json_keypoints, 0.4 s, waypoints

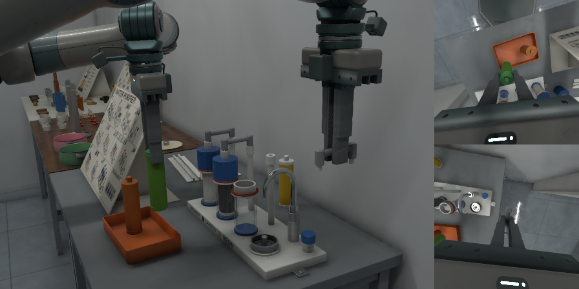R 753 -220 253, 0 0 -100, 30 -95 0, 10. L 466 11 209, 1 0 -100, -19 98 0, 36. Base. Camera 477 -868 468, 13 95 -27, 99 -15 -4
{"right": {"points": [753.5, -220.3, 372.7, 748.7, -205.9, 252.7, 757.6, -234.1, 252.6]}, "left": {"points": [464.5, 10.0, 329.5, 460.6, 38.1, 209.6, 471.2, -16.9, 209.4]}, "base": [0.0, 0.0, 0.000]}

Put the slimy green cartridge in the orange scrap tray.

{"right": {"points": [753.6, -220.3, 372.6, 750.4, -210.6, 252.6, 756.4, -229.6, 252.6]}, "left": {"points": [433.3, 11.6, 292.2, 431.5, 35.4, 172.1, 435.1, -12.6, 172.2]}}
